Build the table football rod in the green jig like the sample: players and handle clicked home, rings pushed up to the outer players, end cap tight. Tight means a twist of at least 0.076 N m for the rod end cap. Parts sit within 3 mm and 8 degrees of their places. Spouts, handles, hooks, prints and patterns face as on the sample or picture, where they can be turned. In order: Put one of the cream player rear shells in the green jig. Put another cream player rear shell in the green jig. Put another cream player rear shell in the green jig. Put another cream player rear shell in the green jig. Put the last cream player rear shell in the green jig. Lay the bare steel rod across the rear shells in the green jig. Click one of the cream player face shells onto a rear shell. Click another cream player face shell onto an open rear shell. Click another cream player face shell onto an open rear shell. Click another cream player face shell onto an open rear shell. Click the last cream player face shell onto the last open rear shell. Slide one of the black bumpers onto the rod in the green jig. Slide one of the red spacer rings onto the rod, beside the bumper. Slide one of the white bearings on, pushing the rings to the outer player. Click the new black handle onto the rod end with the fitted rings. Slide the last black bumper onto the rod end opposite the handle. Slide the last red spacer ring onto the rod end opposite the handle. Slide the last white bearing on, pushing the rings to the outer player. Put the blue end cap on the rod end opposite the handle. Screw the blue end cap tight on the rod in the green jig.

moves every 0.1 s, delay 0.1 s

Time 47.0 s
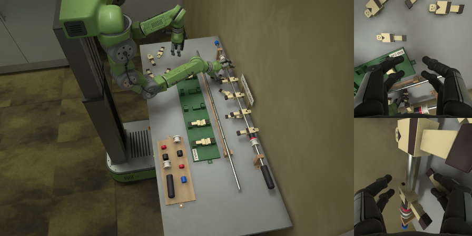C555 R568791533576556534449583478088t518448646i518551646m482549647r482448647e457752468 L496774558500600500526500597038t518527646i518473646m482473646r482527646e423733553

R489500513m500506499
R492500509
R495499504m500506499
R495494499m500506499
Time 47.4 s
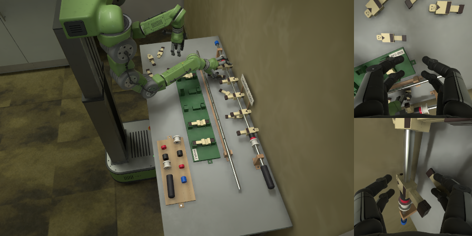C555 R565791538576556534449583478088t518448646i518551646m482550647r482448647e456752469 L496774558500600500526500597038t518527646i518473646m482473646r482527646e423733553

R493488496m500506499
R490486494500500500500m500502500
R487487492m500498501
R485489492m500497501
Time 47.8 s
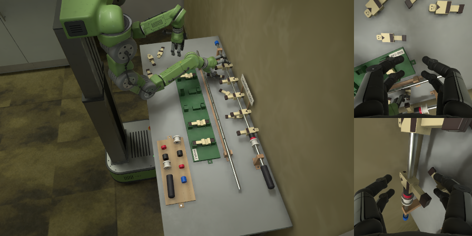C555 R562787536576556534449583478088t518448646i518551646m482555646r482448647e454752468 L497774558500600500526500597038t518527646i518473646m482473646r482527646e423733553

R485489493
R486488494m500498500
R488487494
R493490496
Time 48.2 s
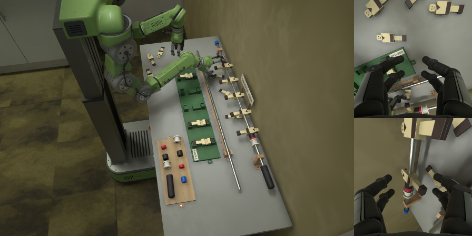C555 R556782533576556534449583478088t518448646i518551646m482553647r482448647e449752464 L496774558500600500526500597038t518527646i518473646m482473646r482527646e423733553

R497493498
R499496500
hold
hold
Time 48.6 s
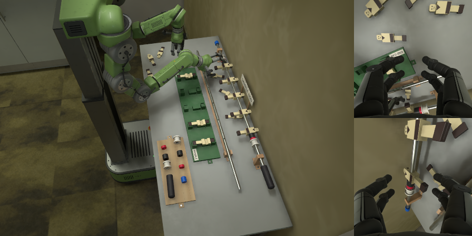C555 R554780533576556534449583478088t518448646i518551646m482552647r482448647e447752463 L496774558500600500526500597038t518527646i518473646m482473646r482527646e423733553

hold
R499499500494498503500t500506500i500494500m500494500r500505500
R499499501488494506500t500511500i500488500m500489500r500511500
R499499503483490510500t500511500i500488500m500488500r500512500
R499500504480487513500t500508500i500488500m500488500r500512500
